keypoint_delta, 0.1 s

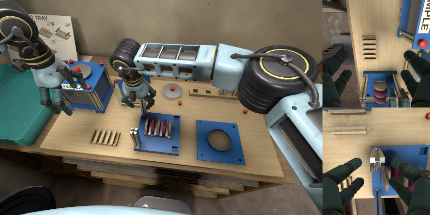R -77 439 344, 3 99 15, 99 -1 -13, 44, tips 19 -30 131, 19 30 131, -19 29 131, -19 -29 131. L -281 352 293, 0 100 1, 13 -1 99, 86, tips 19 51 131, 19 -51 131, -19 -51 131, -19 51 131. Base. Head 7 54. Camera 1457, 0 81 59, 100 0 0

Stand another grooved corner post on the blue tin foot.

R508467502495499501504499500t500499500i500500500m500500500r500500500 L500500500501500504500500495t500500500i500500500m500499500r500501500 B500500500
